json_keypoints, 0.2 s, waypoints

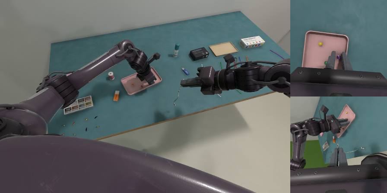R 485 -21 1018, 13 76 -63, 16 -64 -75, 3. L 602 141 821, 27 -24 -93, -66 -75 0, 17. Camera 121 21 1475, 49 16 -86, 31 -95 0
{"right": {"points": [468.9, -113.1, 1093.6, 482.9, -13.9, 1026.4, 486.5, -28.7, 1009.3]}, "left": {"points": [569.6, 170.0, 933.1, 589.7, 127.3, 821.2, 614.4, 155.2, 821.2]}}

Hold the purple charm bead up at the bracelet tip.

{"right": {"points": [468.9, -113.1, 1093.6, 483.1, -14.9, 1025.4, 486.3, -27.8, 1010.4]}, "left": {"points": [569.3, 169.8, 931.4, 589.5, 127.1, 819.6, 614.1, 155.0, 819.5]}}
